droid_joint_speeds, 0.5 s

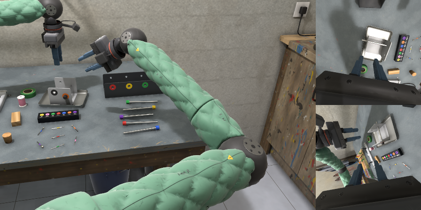R joints 78 28 -67 98 -65 58 -132, 758 134 981, -15 85 -50, 14 -48 -87, 34. L joints 100 52 -92 95 96 -95 -19, 826 333 926, -1 0 -100, -89 -46 1, 30. Torso joints 483. Camera 5 -512 1402, 77 37 -52, 45 -89 3

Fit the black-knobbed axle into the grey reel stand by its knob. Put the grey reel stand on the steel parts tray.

[0.00, 0.00, 0.00, 0.00, 0.00, 0.00, 0.00, 0.69, 0.00, 0.00, 0.01, 0.00, 0.00, -0.01, 0.00, 0.73, 0.000]
